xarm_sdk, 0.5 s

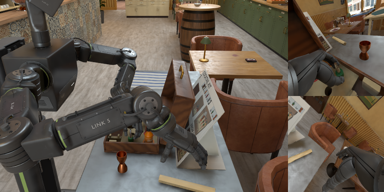R 574 -395 256, 0 0 -100, 100 0 0, 81, tips 13 -10 103, 18 89 104, 3 90 105, -11 90 102, -24 88 86. L 387 -35 67, -14 -38 -91, -91 42 -3, 33, tips 13 -16 104, 20 -62 106, 5 -61 105, -9 -36 48, -18 -34 44. Base. Camera 516 -894 694, -7 89 -45, 100 8 -1
right.set_servo_cartesian([574.2, -394.8, 255.6, -179.9, 0.0, 90.0])
right.set_gripper_position(850)
right.move_thumb(12.5, -10.4, 103.3)
right.move_index(17.7, 89.0, 104.3)
right.move_middle(3.3, 89.6, 105.3)
right.move_ring(-10.6, 89.9, 102.2)
right.move_little(-23.7, 87.8, 85.8)
left.set_servo_cartesian([387.5, -35.0, 66.6, -178.0, -23.9, -115.6])
left.set_gripper_position(348)
left.move_thumb(13.3, -16.0, 104.4)
left.move_index(20.3, -61.8, 105.9)
left.move_middle(5.4, -61.4, 105.2)
left.move_ring(-8.6, -35.7, 47.9)
left.move_little(-18.2, -34.4, 43.6)
base.move(0.0, 0.0, 0.0)

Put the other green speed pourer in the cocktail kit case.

right.set_servo_cartesian([574.3, -395.2, 255.4, -179.9, 0.0, 90.0])
left.set_servo_cartesian([393.1, 26.9, 152.2, -178.8, -21.2, -112.8])
left.set_gripper_position(507)
left.move_thumb(12.3, -9.0, 104.4)
left.move_index(20.2, -69.1, 104.8)
left.move_middle(5.4, -69.6, 105.1)
left.move_ring(-8.6, -34.4, 53.1)
left.move_little(-18.1, -33.3, 47.6)
base.move(0.0, 0.1, 0.0)
